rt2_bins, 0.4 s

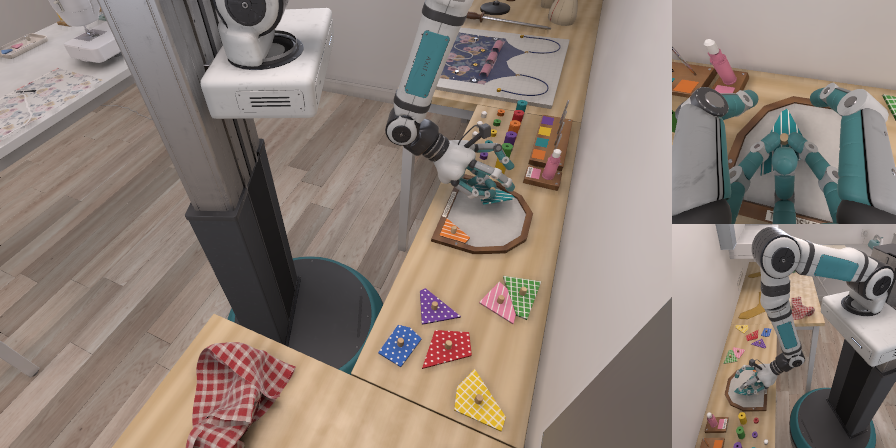R 530 -28 58, 80 -13 -58, -56 -50 -66, 46, tips 0 -59 146, 57 -18 147, 8 10 147, 13 -17 93, -11 -4 147. Base. Camera 298 -751 714, -12 67 -73, 99 10 -8

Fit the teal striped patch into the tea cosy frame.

0 141 149 122 128 129 88 188 128 128 128 128 128 128 128 128 128 128 128 128 128 128 128 128 128 128
